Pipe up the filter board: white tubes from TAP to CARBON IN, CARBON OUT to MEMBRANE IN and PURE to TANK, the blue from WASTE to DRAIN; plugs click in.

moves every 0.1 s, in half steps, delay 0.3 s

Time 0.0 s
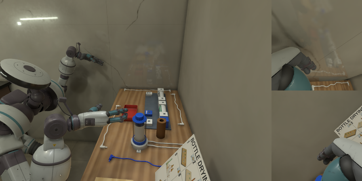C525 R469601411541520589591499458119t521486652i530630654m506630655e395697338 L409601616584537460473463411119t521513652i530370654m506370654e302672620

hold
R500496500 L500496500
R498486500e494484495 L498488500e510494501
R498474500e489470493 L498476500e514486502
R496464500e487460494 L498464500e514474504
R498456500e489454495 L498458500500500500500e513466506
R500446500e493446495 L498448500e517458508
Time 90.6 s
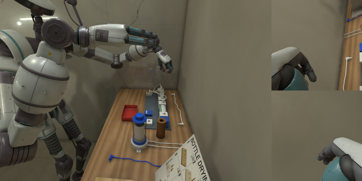C525 R499516399564520574576499435119t521486652i530630654m506630655e388607357 L558600538525596516440502580012t524465633i526418635m509446593e454599615

hold
hold
hold
hold
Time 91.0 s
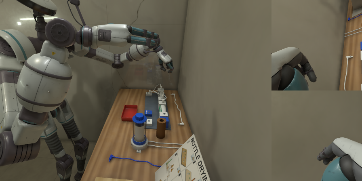C525 R500516400564520574576499435119t521486652i530630654m506630655e389607358 L559600539525596516440502580012t524465633i526418635m509446593e455599617

hold
hold
hold
L514510467500510502500
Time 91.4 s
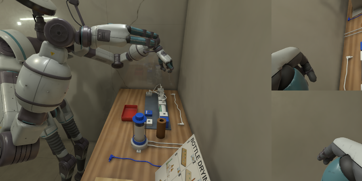C525 R500516400564520574576499435119t521486652i530630654m506630655e389607358 L558600539525596516440502580012t524465633i526418635m509446593e455599617

L528522435500522502500
L541534408500532504500
L546538397500536504500
L544552396500534504500
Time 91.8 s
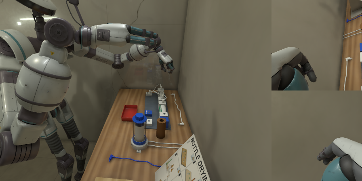C525 R499516401564520574576499435119t521486652i530630654m506630655e389607358 L560601535525596514444502583013t524465633i526418635m509446593e456599615

L539568406500532502500
L534584417500528502500
L533594425500526502500
L530602431500522500500
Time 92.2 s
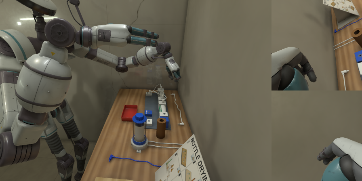C525 R500517400564520574576499435119t521486652i530630654m506630655e389606358 L569611514525597508466501594013t524465633i526418635m509446593e467602598

L527608437500520500500
L525610440500518500500
L525610442500518502500
L525610442500518502500
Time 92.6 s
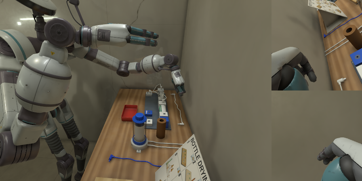C525 R500516400564520574576499435119t521486652i530630654m506630655e389606358 L576631498524597504484500599013t524465633i526418635m509446593e472606582

L524608446500518500500
L517596458500516500500
L511578473500514500500
L505544489
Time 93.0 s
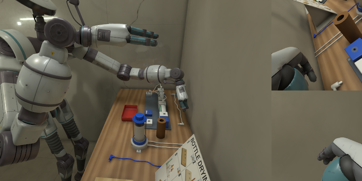C525 R499516400564520574576499435119t521486652i530630654m506630655e389606358 L581653485522597500498500600013t524465633i526418635m509446593e475609566

L500516498
hold
hold
hold
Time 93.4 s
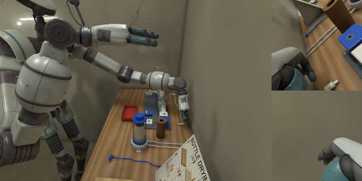C525 R500516400564520574576499435119t521486652i530630654m506630655e389606358 L583667480522598498506500600013t524465633i526418635m509446593e477609554

hold
L492516497500506500500
L483532494502510500500
L479540492502508500500
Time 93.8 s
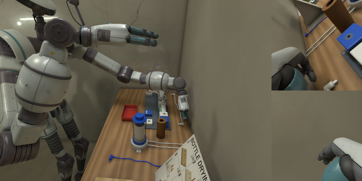C525 R499516400564520574576499435119t521486652i530630654m506630655e389607358 L583667480522597498506500600013t524465633i526418635m509446593e476609555

L485534492500506500500
L493528495500504500500
L496524498
L498522500500502500500
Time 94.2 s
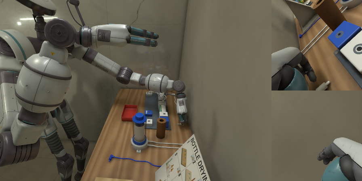C525 R500516400564520574576499435119t521486652i530630654m506630655e389607358 L580673479522597498511499599013t524465633i526418635m509446593e475611554

L498520500
L500512500
hold
hold
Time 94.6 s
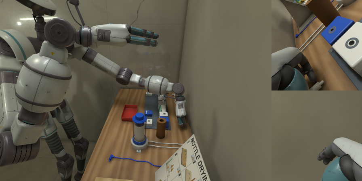C525 R500516400564520574576499435119t521486652i530630654m506630655e389607358 L579678478522597497513500599013t524465633i526418635m509446593e475612552

L500502500t500499500i500502500
Lt500495500i500505500
hold
Li501505500
Li501505500
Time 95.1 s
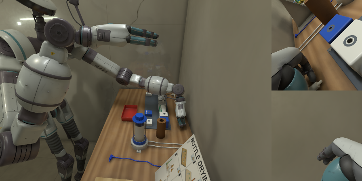C525 R499516400564520574576499435119t521486652i530630654m506630655e389607358 L579679478522597497513500599012t524465633i526419635m509446593e475613551

hold
Lt500498500i500504500
Lt500497500i500504500
Lt500496500i500499500
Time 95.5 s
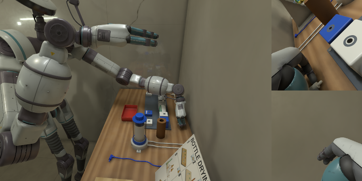C525 R499516400564520574576499435119t521486652i530630654m506630655e389607358 L579679478522597497513500599004t524460633i527426635m509446593e475613551

Lt501495497i501505497m500500499
Lt502488493i503512493m500501496
Lt502482490i503519489
Lt502483491i503517490m500500496
Lt502486494i501515492m500500496
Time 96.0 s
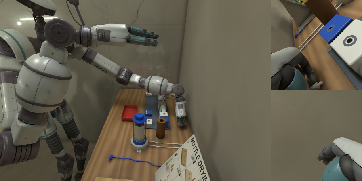C525 R499516400564520574576499435119t521486652i530630654m506630655e389607358 L579679478522597497513500599001t524458633i527427635m509446593e475613551

L500502500t502491497i499511495m500500496
Lt502494498i498508496m500500496
Lt503492497i498510495m500500496
Lt503489496i501512494m500500496
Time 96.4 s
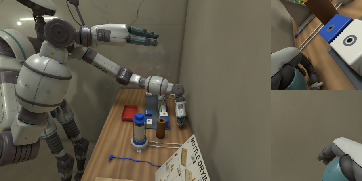C525 R499516400564520574576499435119t521486652i530630654m506630655e389607358 L579679478522597497513500599000t523456631i530429634m509446587e475613551

Lt503486494i503513493m500500496
L500496500t503483492i502516490m500499497
L496468502t503482491i501518489
L490434501500498504500t503484492i499517490m500498499
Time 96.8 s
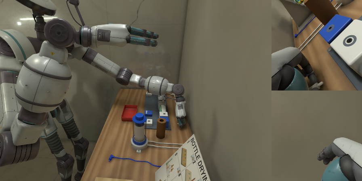C525 R499516400564520574576499435119t521486652i530630654m506630655e389607358 L579679478522597497513500599000t524457632i528429635m509446582e475613551

L468414502501490512500t503488495i499514492m500499499
L441420503500480522500t504486493i501516490
L425430504499476530500t504484492i500518489
L421430503496474532500t504482491i502518488
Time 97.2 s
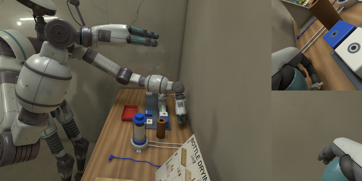C525 R500516400564520574576499435119t521486652i530630654m506630655e389607358 L578672479521598497513500599000t524456632i530429635m509445579e475612554

L419432503496474534500i504518489
L415440504496474534500
L411452502494472536500
L405472503494470538500
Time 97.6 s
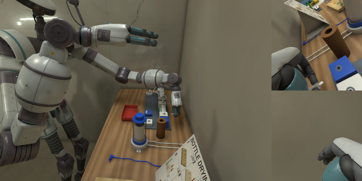C525 R499516400564520574576499435119t521486652i530630654m506630655e389607358 L563656479504600499496501600000t525457633i527429635m509444578e471615565

L403504503492470537500
L405532503490472535500
L411556502488474533500
L421568501489476529500e428550534
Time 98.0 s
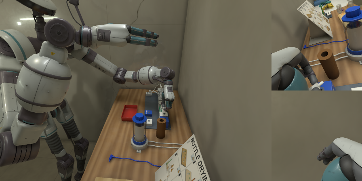C525 R500516400564520574576499435119t521486652i530630654m506630655e389607358 L544646480481598494476501597000t525457633i527429635m509444578e464620574

L448574500492482521500
L476570501494488513500
L492554499t502485493i503515491
L498542500t502489495i502511493m500499499
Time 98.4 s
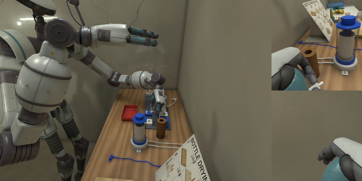C525 R500516400564520574576499435119t521486652i530630654m506630655e389607358 L524656480462591482457500590000t525457633i527429635m509444578e450631582

L496528498t502488494i502513492
L491520495t502491496i502510494
L489516495t502493497i502508495
L487516494t502492497i502509495
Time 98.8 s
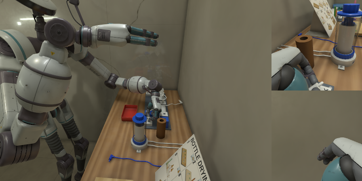C525 R500516400564520574576499435119t521486652i530630654m506630655e389606358 L521667479457588477453500588000t525457633i527429635m509444578e444635582

L491518495t501493497i502508495m500501501
L494516495
L496514500t500491496i501509495
L498508500502500498500t500487495i501511495
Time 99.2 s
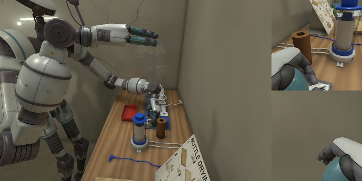C525 R499516400564520574576499435119t521486652i530630654m506630655e389607358 L518671478457588478453500588001t526457633i527429635m509443578e442637582

L496490500508498485500t500486494i502513494
L496474500516498470500t501484493i503515493
L498468498521498458500t502482491i504517491
L498472498524498452500t502484492i503515492
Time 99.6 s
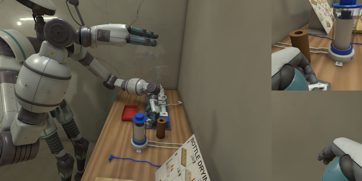C525 R499516400564520574576499435119t521486652i530630654m506630655e389607358 L518672478458588478453500588000t525458632i527429634m509444578e442637582

L496482500524498450500t501488494i502512494m500499499
L498486500524498448500t501487494
L500488500526498449500t501489495i498510495
L500490498526498449500t502487494i501512494
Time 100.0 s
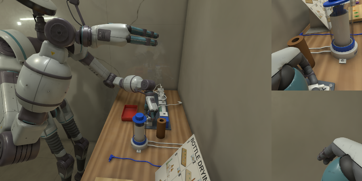C525 R500516400564520574576499435119t521486652i530630654m506630655e389606358 L518667478484598490451501587000t525457633i528429635m509444578e440635588

L500492500526498449500t502485493i502514492m500501501
L498494500526498449500t502483492i502516491
L500494500526498449500t503481490i502517489
L500496498526498449500t503479489i503519488
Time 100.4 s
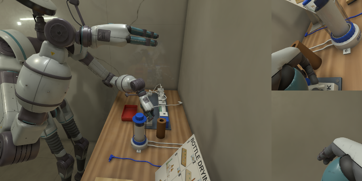C525 R500516400564520574576499435119t521486652i530630654m506630655e389607358 L520665479521597508451503587000t524457633i528430636m509443578e437636591

L502496500526498449500i504520488
L502498500526496449500
L502500502526496449500
L502500500524498450500
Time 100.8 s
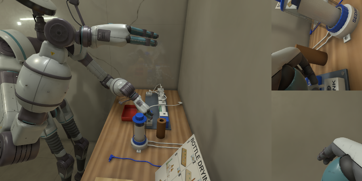C525 R499516400564520574576499435119t521486652i530630654m506630655e389607358 L521663480554580525451506587000t524457633i527430636m509444578e431640590

L502502500521498460500
L502502500515498472500
L500502500508500485500
Lt503480489i504519488
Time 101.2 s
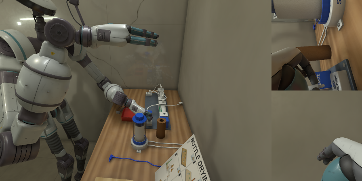C525 R499516400564520574576499435119t521486652i530630654m506630655e389607358 L523660480578551538452508587000t524457634i528430636m509444579e424645587

L502502502t502484492i503515491m500499499
Lt501488495i502512494m500499498
Lt501490495i502510495m500500499
hold
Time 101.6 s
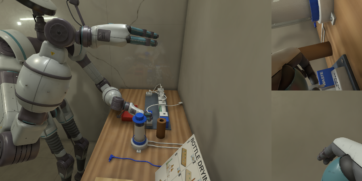C525 R500516400564520574576499435119t521486652i530630654m506630655e389606358 L523660480583537541453509588000t524457633i527430636m509444579e422646586

Lm500500501
L502482498
L504450496500502500500
L519422488500508500500t501488495i502511494
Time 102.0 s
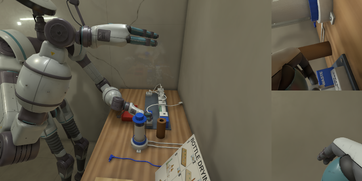C525 R500516400564520574576499435119t521486652i530630654m506630655e389607358 L523660481583537541453509588000t524457634i527430636m509444577e422646586

L539414474500518500500t502489495
L557412462500526498500t501488494
L563414459500528498500t502486493i503513493
L565416457500530498500t502484492i503515491
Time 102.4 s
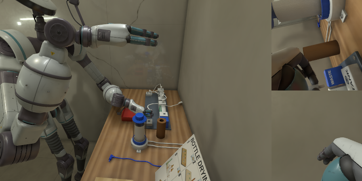C525 R499516400564520574576499435119t521486652i530630654m506630655e389606358 L525651479584537539455509589000t524457634i527430636m509444578e425644586

L565416457500532500500t502482491i503517490e591426514
L565416457500532500500t503480489i503519488e591420514
L565416457498532500500t503478488i504520487e585416512
L567418459498532500500
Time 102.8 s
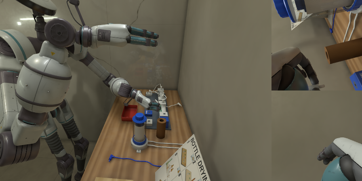C525 R500516400564520574576499435119t521486652i530630654m506630655e389607358 L538633470591535522473509596000t524457634i528430636m509444578e442634587

L565414459500530500500
L563414461500528500500
L561414463498524500500
L556410466498518500500
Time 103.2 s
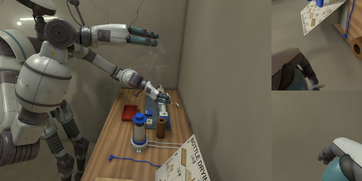C525 R500516400564520574576499435119t521486652i530630654m506630655e389607358 L551615460594535502495509599000t524457634i527430636m509444578e460618589

L550408469500512502500
L543406475
L536404480500496504500
L526404487498486504500t503480489i504519488
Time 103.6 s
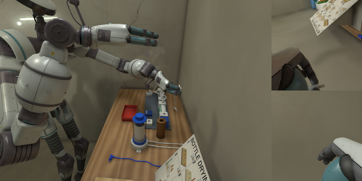C525 R500516400564520574576499435119t521486652i530630654m506630655e389607358 L564597452593534486511509599000t524457634i527430636m509444578e474600587

L515402494497474506500t502483492i503516491
L506406503499464506500t503481490i504518489
L495406507499456506500t502483492i503516491e528476429
L486412515499450508500t503481490i504518489e529468425
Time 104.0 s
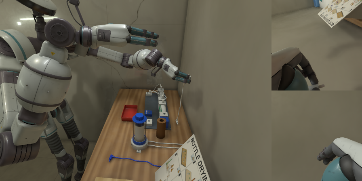C525 R500516400564520574576499435119t521486652i530630654m506630655e389607358 L572577447593536488509510599000t524457634i527430636m509444578e483588580

L479416524497448512500t503479489i503520488
L472424537496452518500t503478488i501521487
L460436554493456525500
L452450569490464531500i505522486
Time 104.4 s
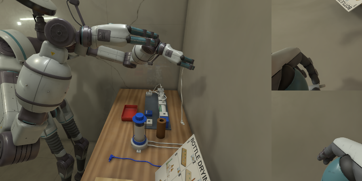C525 R500516400564520574576499435119t521486652i530630654m506630655e389607358 L572558450590540515479510597000t524456634i531430637m509444578e488583566

L445466580486474537500
L440482588483484540500
L437496591483492542500
L435506593481498542500
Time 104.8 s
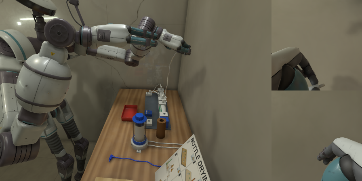C525 R500516400564520574576499435119t521486652i530630654m506630655e389607358 L563545461574555537450509586000t524456634i527429637m509444578e492575557

L435516593479502544500e481510578
L435520593477506544500e475488614
L437522597477508544500e464472643
L435528597477508544500e452484639
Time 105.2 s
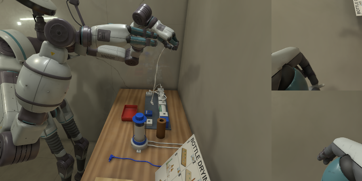C525 R500516400564520574576499435119t521486652i530630654m506630655e389607358 L549544480553578533443504582000t524456634i527429637m509444578e491576565

L433534595475510543500e444512618
L434544587477512544500
L437558579477516542500
L443570560480520534500
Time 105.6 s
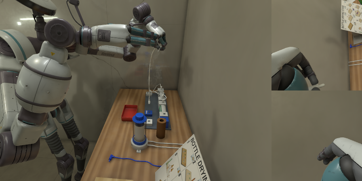C525 R500516400564520574576499435119t521486652i530630654m506630655e389607358 L535549498529594516447501585000t524456634i527429637m509444578e483573591

L452590535485522524500
L468602502493524511500
L487604468500524496500t503480489i505521487
L500602444506522485500t502482490i504519488
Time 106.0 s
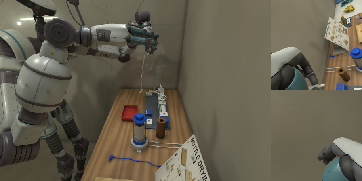C525 R500516400564520574576499435119t521486652i530630654m506630655e390607358 L520560513504600498457503590000t524456634i527429637m509444578e469582611

L505602436509518477500t502486493i503515491m500500499
L507602438509514471500t502487494i503514492
L504602446510508465500t502485493i503516491e476552483
L504606450513500459500t502483491i504518489m500500501e468560482
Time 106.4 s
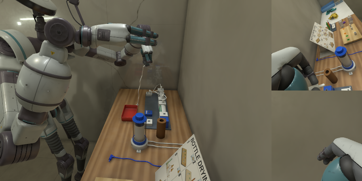C525 R499516400564520574576499435119t521486652i530630654m506630655e389607358 L516581509504600496473505596000t524456634i527429637m509444578e461594613

L503608454513494455500t502481490i504519488e460572479
L503606456513490453500t503479488i505521486e456574479
L503602460514486451500t503478488i505522486
L504592464514482449500
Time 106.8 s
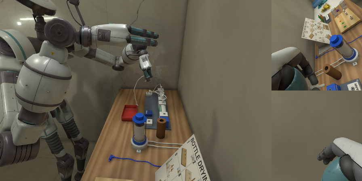C525 R500516400564520574576499435119t521486652i530630654m506630655e389606358 L519603497527596503480502598000t524456634i527429637m509444577e457604609

L501592470514482451500
L501592472512482451500
L503592472512480451500
L503596470514480451500
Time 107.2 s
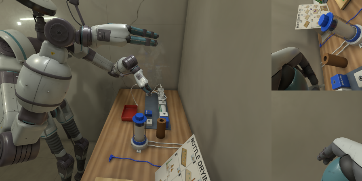C525 R500516400564520574576499435119t521486652i530630654m506630655e390606358 L521624489556581516471501596000t524456634i527429637m509444578e448619604

L504598468514480449500
L501598474513484457500
L498590484509492473500
L501566494504496486500
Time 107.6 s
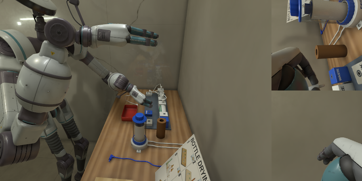C525 R499516400564520574576499435119t521486652i530630654m506630655e389607358 L523642484576557532458504591000t524456634i527429637m509444578e434636594

L502532500
L500510500
Lt503480489i505521487
Lt502484491i504517489
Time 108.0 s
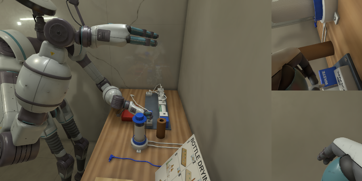C525 R499516400564520574576499435119t521486652i530630654m506630655e389606358 L523659480583538541453508588000t524456634i527429637m509444578e422646586

Lt502488494i503514492m500500499
Lt501489494i502512493
hold
Lm500500501
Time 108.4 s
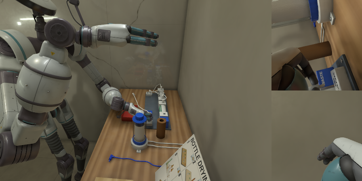C525 R500516400564520574576499435119t521486652i530630654m506630655e389607358 L523660480583537541452509588000t524456634i527429637m509444578e422647586

hold
hold
hold
hold
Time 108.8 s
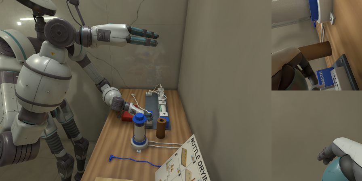C525 R500516400564520574576499435119t521486652i530630654m506630655e389607358 L523660480583537541453509588000t524456634i527429637m509444578e422647586

hold
hold
hold
hold
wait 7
